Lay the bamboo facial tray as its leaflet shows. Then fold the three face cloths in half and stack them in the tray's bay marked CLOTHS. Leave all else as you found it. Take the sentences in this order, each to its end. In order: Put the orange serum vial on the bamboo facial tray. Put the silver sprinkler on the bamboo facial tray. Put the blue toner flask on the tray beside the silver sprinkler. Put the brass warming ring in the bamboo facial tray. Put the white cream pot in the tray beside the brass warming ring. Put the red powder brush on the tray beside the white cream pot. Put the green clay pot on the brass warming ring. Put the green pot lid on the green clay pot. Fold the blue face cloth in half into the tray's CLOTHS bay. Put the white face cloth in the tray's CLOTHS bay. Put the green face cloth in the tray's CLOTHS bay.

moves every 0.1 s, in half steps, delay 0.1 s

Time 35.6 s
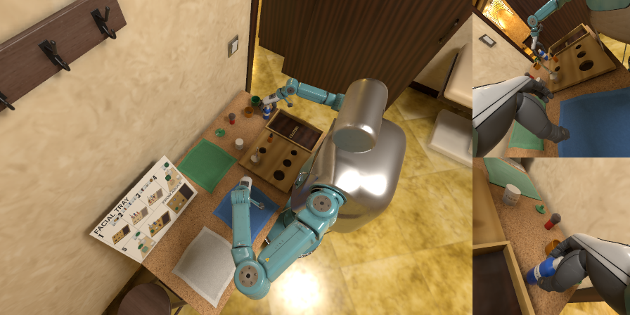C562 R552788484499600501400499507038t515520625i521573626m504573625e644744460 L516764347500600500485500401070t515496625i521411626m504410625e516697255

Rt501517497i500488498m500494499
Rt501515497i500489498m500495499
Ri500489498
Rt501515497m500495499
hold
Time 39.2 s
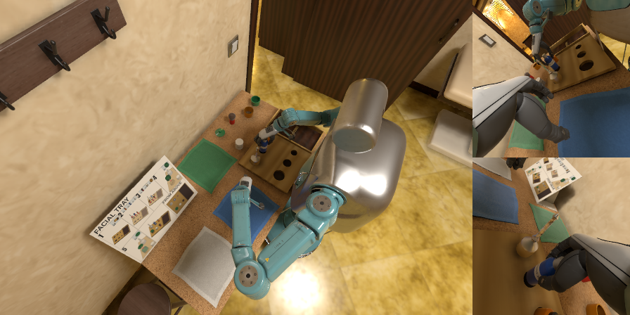C562 R543780420500600499401500489033t515523624i522571625m504571625e632756445 L516764347500600500485500401070t515496625i521411626m504410625e516697255

hold
hold
hold
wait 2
R500500500
R500502500
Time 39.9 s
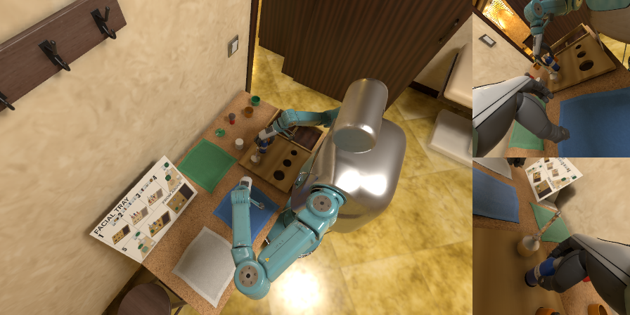C562 R543780421500600499401500489033t516523624i520571625m504571625e632756445 L516764347500600500485500401070t515496625i521411626m504410625e516697255

R500506502
R500506502
R500508500
R500508500
R500510500
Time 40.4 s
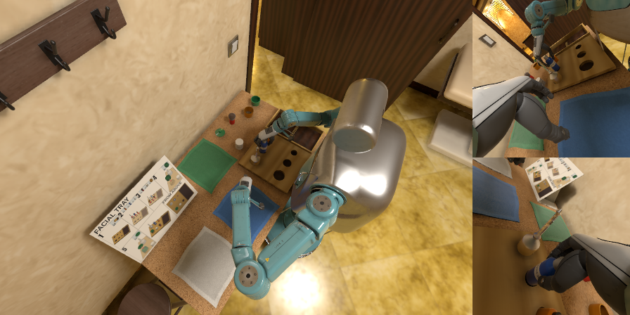C562 R543782421500600499401500489033t516523624i520571625m504571625e633756445 L516764347500600500485500401070t515496625i521411626m504410625e516697255

R500510500
R500510500t500515497i500489498m501495498
R500510500
R500510500
R500510500
